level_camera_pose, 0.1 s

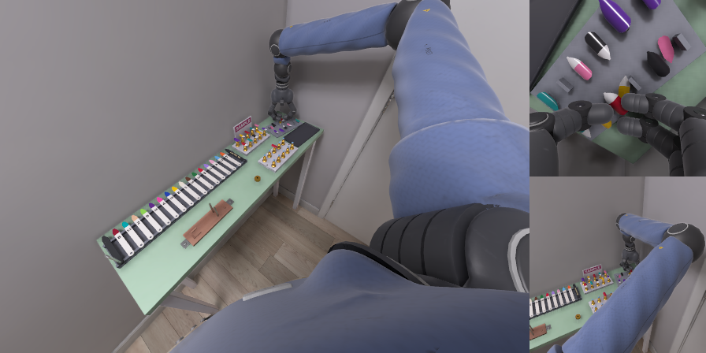R 94 552 878, 6 100 6, -99 5 14, 6, tips 0 -17 158, 15 13 160, -15 10 160. Base. Camera 571, 0 77 64, 100 0 0
R523638469506600506401505514006t500500500i500500500m500500500 B500500500

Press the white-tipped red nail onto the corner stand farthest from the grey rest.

R523638470506600506401505514000t500505500i500495500m500496500
